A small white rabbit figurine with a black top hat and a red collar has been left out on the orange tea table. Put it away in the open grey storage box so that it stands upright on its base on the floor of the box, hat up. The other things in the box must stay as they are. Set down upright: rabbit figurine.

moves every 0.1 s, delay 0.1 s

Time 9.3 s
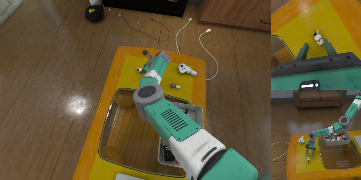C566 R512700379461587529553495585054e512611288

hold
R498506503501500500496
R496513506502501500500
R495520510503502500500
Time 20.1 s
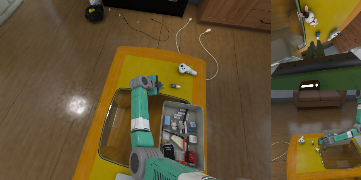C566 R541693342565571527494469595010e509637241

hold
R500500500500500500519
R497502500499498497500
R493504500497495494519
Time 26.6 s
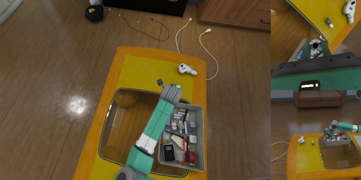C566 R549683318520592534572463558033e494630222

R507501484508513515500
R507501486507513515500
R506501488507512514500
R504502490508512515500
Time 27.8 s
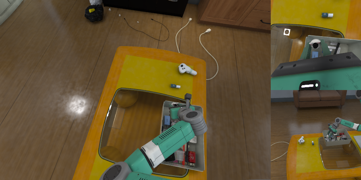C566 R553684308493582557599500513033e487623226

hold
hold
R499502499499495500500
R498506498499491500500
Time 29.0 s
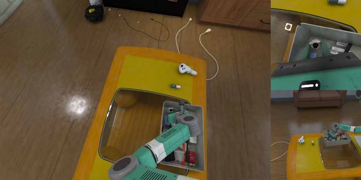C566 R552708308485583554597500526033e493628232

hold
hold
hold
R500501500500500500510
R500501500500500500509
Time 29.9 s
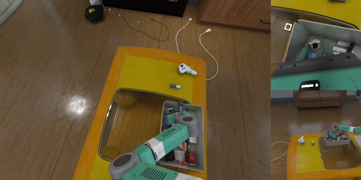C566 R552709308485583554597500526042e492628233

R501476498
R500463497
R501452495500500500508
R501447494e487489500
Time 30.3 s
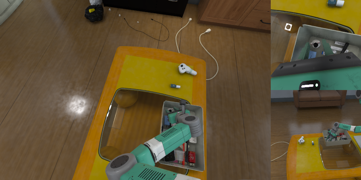C566 R552698306486583554597500526042e489625232

R502449494500500500518
R501457496
R501472497
R500486498
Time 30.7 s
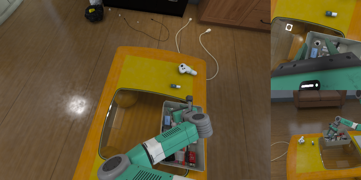C566 R553679304486583554597499526062e485621232

hold
hold
hold
hold
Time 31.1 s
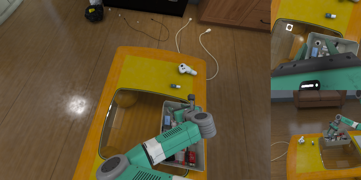C566 R553677304486583554597500526062e485621232

hold
hold
hold
hold
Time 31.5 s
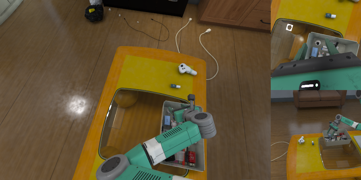C566 R553677304486583554597500526062e485621232

hold
hold
hold
hold
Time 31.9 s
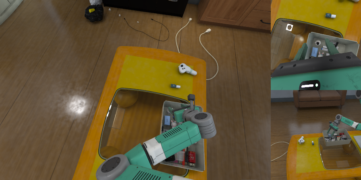C566 R553677304486583554597500526062e485621232

done
